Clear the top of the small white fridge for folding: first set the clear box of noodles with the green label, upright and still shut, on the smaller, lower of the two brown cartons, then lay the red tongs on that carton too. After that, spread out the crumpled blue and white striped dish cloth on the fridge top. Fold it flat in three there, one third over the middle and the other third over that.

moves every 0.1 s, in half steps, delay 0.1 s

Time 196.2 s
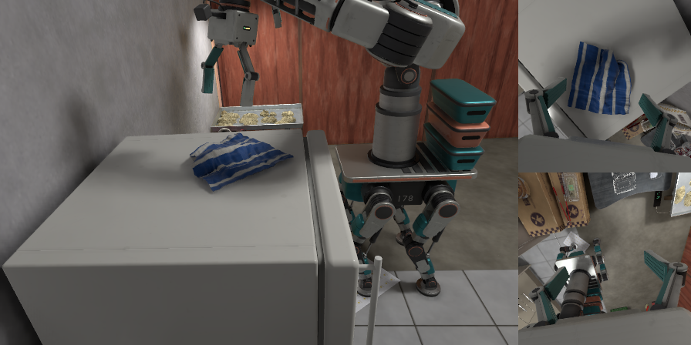C530 R516554658515599499506500600144e561507720 L475566443481597485437500578140e560535424

L455606482518498478460
L455610482520498476470
L459602482518498478488
L469582485514500483500
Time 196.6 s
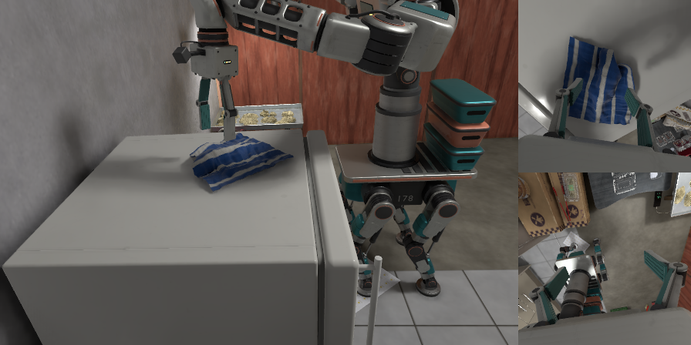C530 R515554658515599499506500600144e561507720 L468583440494600495437500577086e553540428

L479564490507500491500
L488550495
L494546497
L498546498
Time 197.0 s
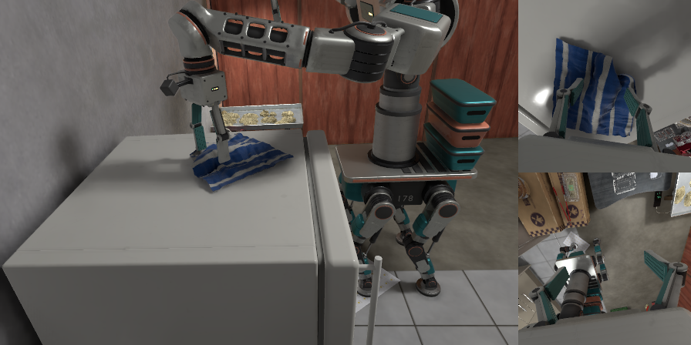C530 R515554658515599499506500600144e561507720 L465593438500600500436500577086e547544432

L498544502500500502516
L493532505
L491520513500500500528
L489516515
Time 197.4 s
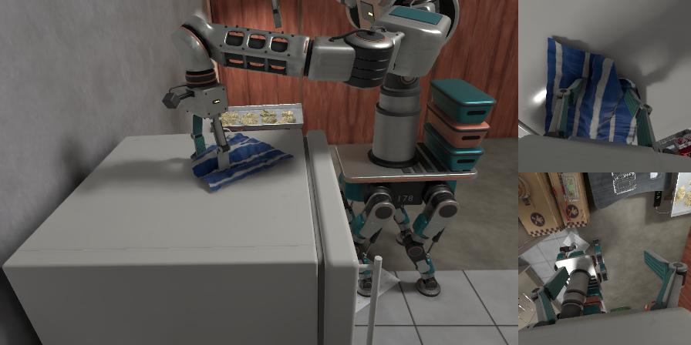C530 R515554658515599499506500600144e561507720 L464599438500600500436500577086e547547432

L487516515500500500525
L489510513
L489508513500500500509
L489510513500500500500
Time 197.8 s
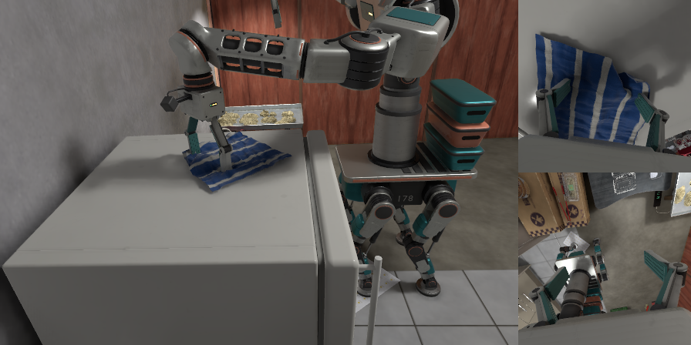C530 R516554658515599499506500600144e561507720 L462602441500600500436500577129e545548433

L489510513500500500508
L491510511
L493504509
L495484506
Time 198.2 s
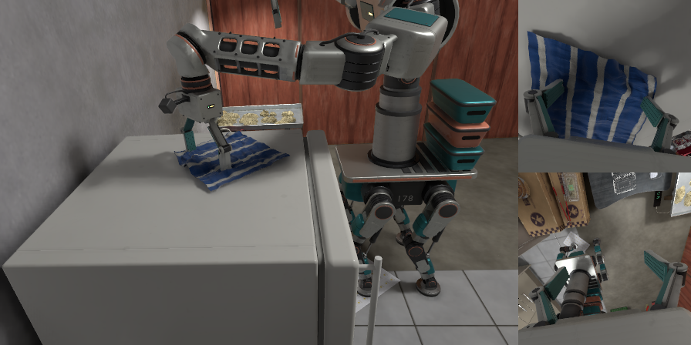C530 R516554658515599499506500600144e561507720 L460603443500600500436500577142e544549435

L500458504
L510426501495500506500
L526402500493500509500e533456473
L542392500487502515500
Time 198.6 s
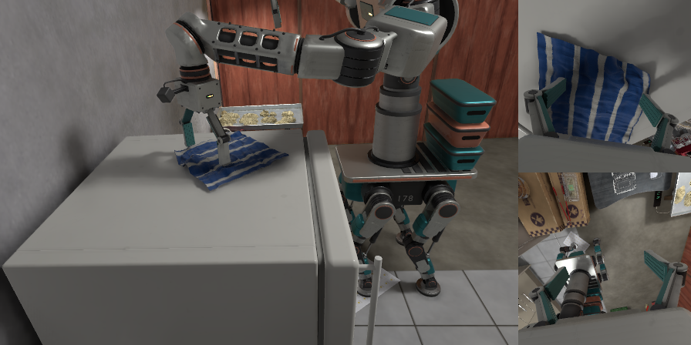C530 R515554658515599499506500600144e561507720 L461596443498600499436500577142e543547435

L552388503484502519500
L556388503482502520500
L556390503484502521500
L550404502486500517500
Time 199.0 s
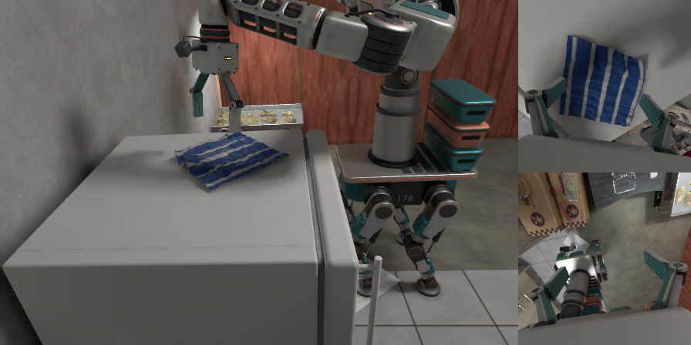C530 R515554658515599499506500600144e561507720 L469577444487599489437500578142e553540428

L540426502489500513500
L524456500
L512480501
hold
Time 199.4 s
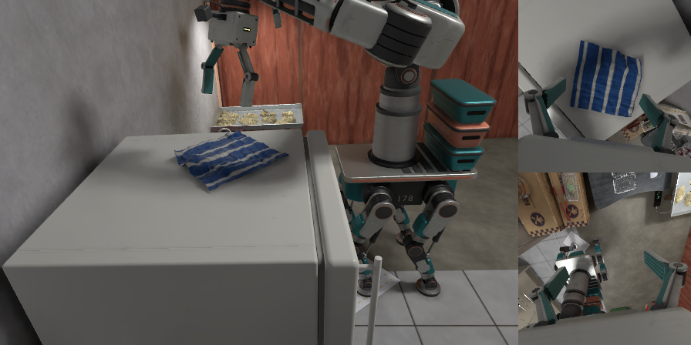C530 R515554658515599499506500600144e561507720 L475565444479596484437500578142e560535424

hold
hold
L487516493502500496491
L469536485507500493477
L448562477511500487500
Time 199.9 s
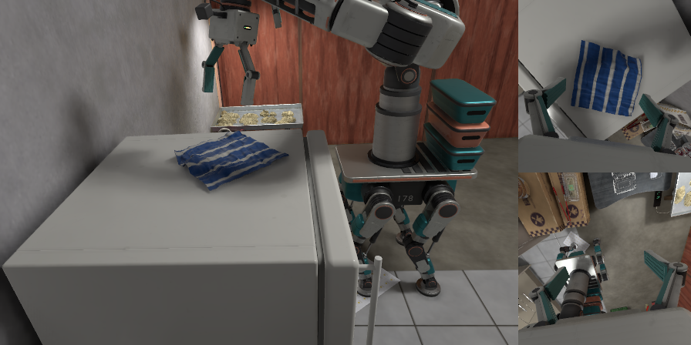C530 R516554658515599499506500600144e561507720 L475565444480597484437500578142e560535424

L432580472516500483464
L425592467516498481500
L425594467516498481489
L432584470514498481500
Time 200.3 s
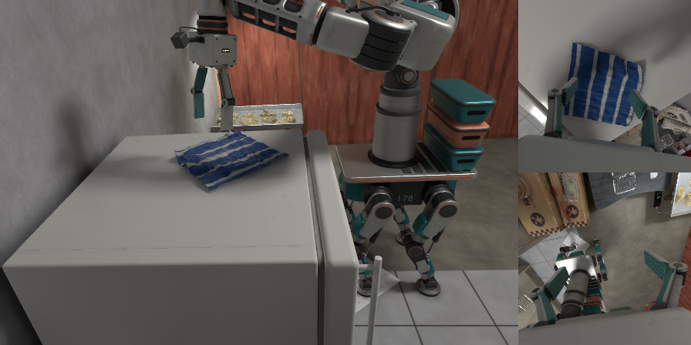C530 R515554658515599499506500600144e561507720 L465577440489599492437500578104e551539429

L444572477514498483500
L461558483
L475548490
L485542493
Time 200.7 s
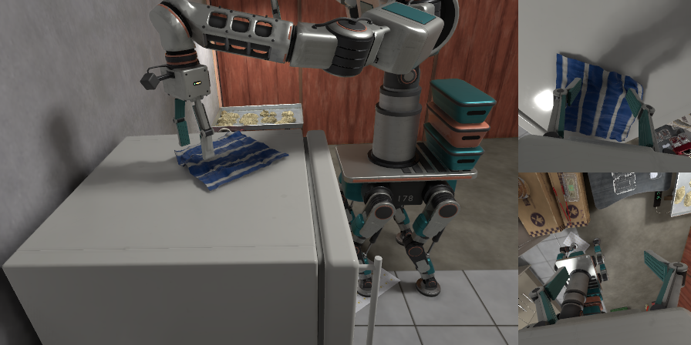C530 R515554658515599499506500600144e561507720 L455590435500600500436500577093e538542439

L490542497
L496542498
L498540500500500500514
L496530504
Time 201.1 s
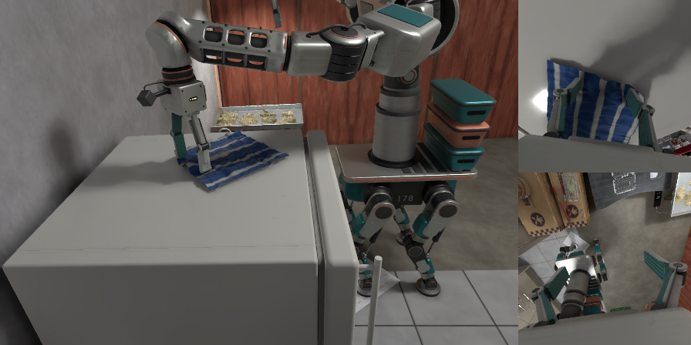C530 R515554658515599499506500600144e561507720 L453597434500600500436500577093e536545441

L491520511500500500525
L489516515
L489512515500500500517
L489510513
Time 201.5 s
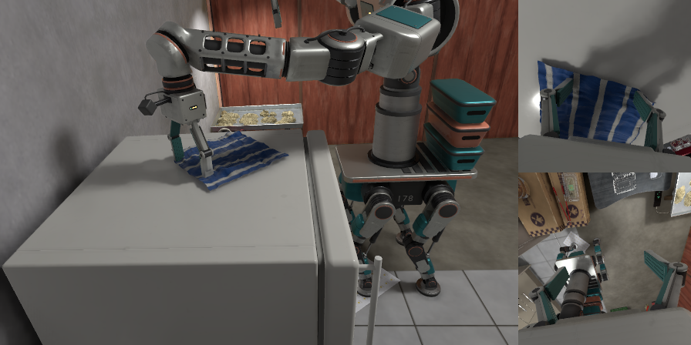C530 R516554658515599499506500600144e561507720 L453601435500600500436500577118e536547442

L491508511500500500509
L491510511
L491508511500500500507
L491508511
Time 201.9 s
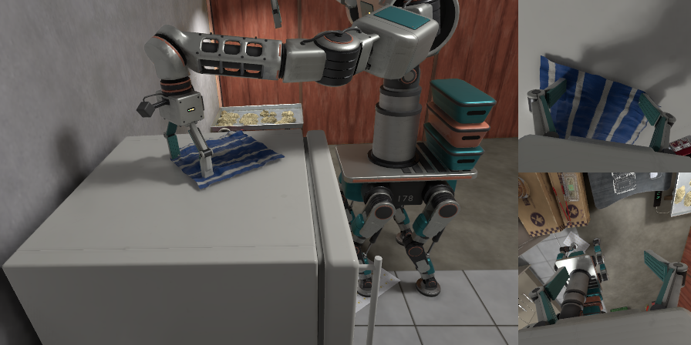C530 R515554658515599499506500600144e561507720 L451602437500600500436500577137e534548444

L491502509
L495478506
L502450504498500502500
L521420508495502506500e529468466
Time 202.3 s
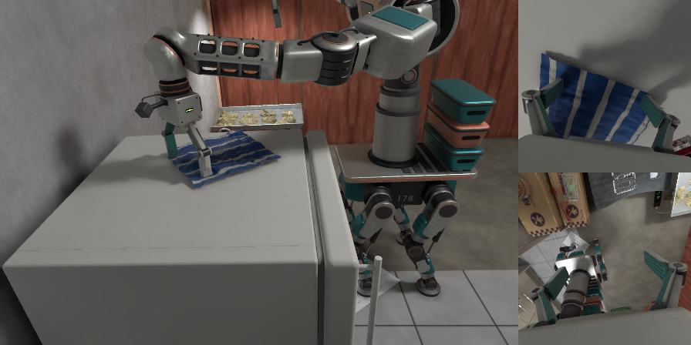C530 R515554658515599499506500600144e561507720 L449603439500600500436500577144e533548445

L545402512491502511500e558462439
L565392518486502517500
L578392521484502519500
L586392526484502519500
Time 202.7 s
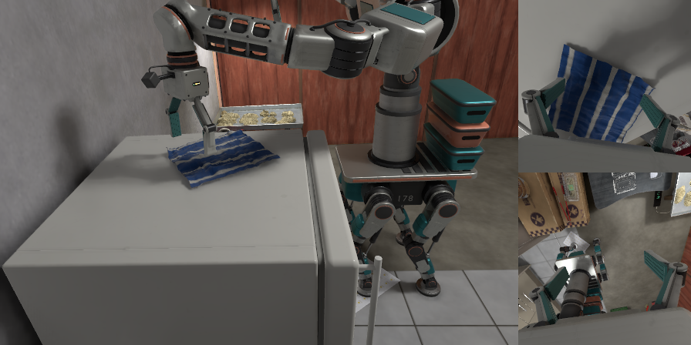C530 R515554658515599499506500600144e561507720 L455588441494600496437500577144e540542437

L586394526486502519496
L574408523489502515500
L561426517491500511500
L537456511493500505500
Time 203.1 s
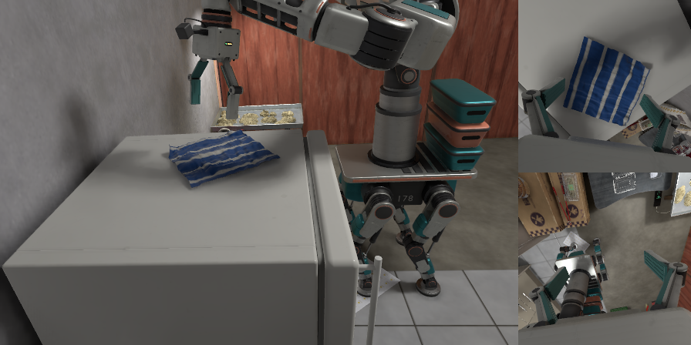C530 R516554658515599499506500600144e561507720 L468570445482597487438499578142e554537427

L518478506
hold
hold
hold
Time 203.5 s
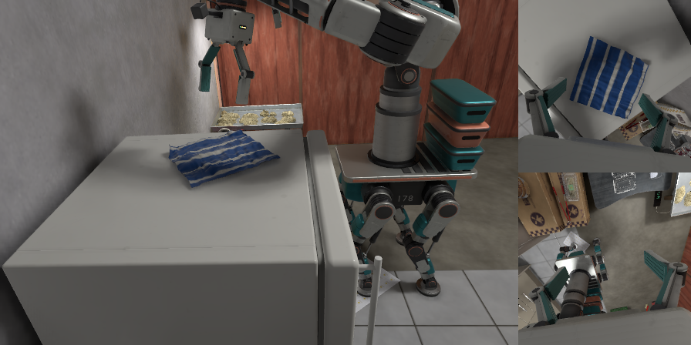C530 R515554658515599499506500600144e561507720 L473565447479596484438500578140e557535425

hold
L500500500
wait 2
L502514518502502498486
L505530539505504494464
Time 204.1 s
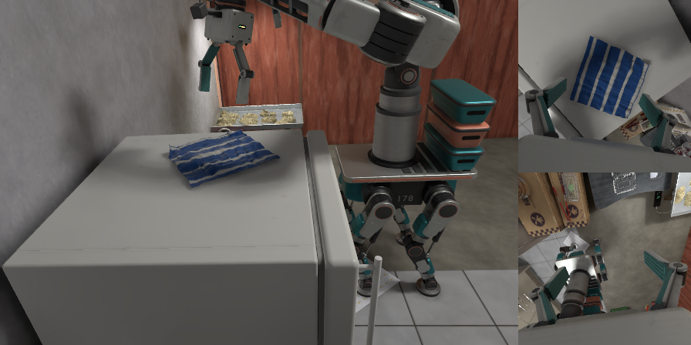C530 R515554658515599499506500600144e561507720 L473565447480597484438500578140e557535426

L506550563507508491500
L505562579509508487460
L506568587509510485470
L506568589511510485466
